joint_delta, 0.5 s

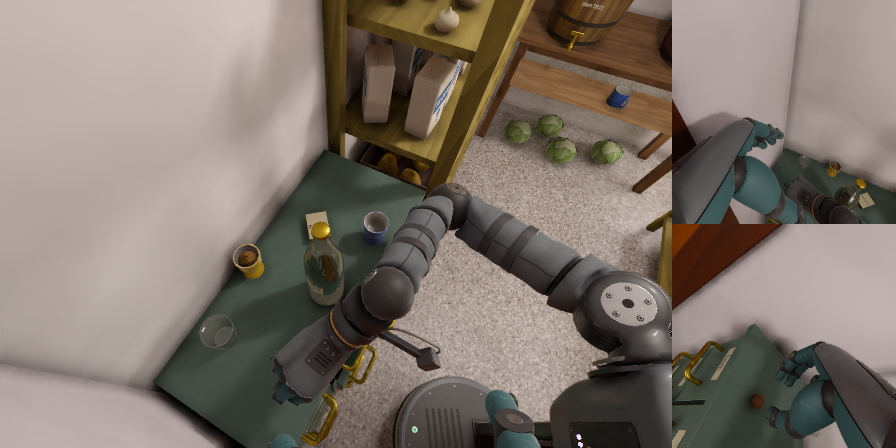R joints 68 51 -51 117 64 -74 -5, 486 -132 1072, 37 -17 -91, 55 83 7, 33, tips 15 23 124, 24 71 125, 6 71 125, -10 40 66, -22 39 60. L joints 170 15 -118 73 -42 66 -99, 393 -51 1443, 16 -63 -76, -97 -23 -2, 96, tips 15 12 123, 21 -106 124, 4 -106 125, -13 -107 122, -28 -104 102. Torso joints 759. Camera 422 -57 1654, 2 -50 -87, -100 -1 -1

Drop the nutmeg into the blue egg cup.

R439507481466459573465501t500500500i500500500m500500500r500500500l500500500
